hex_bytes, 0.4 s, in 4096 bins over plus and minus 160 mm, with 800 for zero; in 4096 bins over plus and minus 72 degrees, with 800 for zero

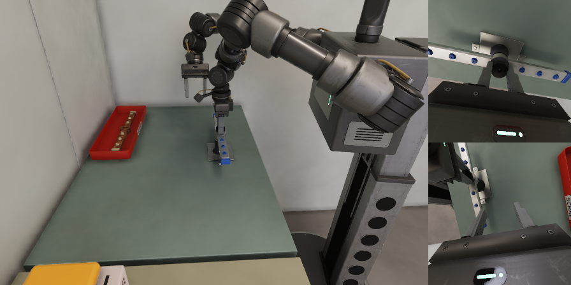R -72 399 1058, 3 87 -49, -100 0 -5, 60. L 27 483 924, 0 100 0, -7 0 100, 30. Base. Camera 1442, 0 51 86, 100 -1 0

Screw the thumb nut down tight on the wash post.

80080080080080080073C7FD8048038017FF7E9947800800800
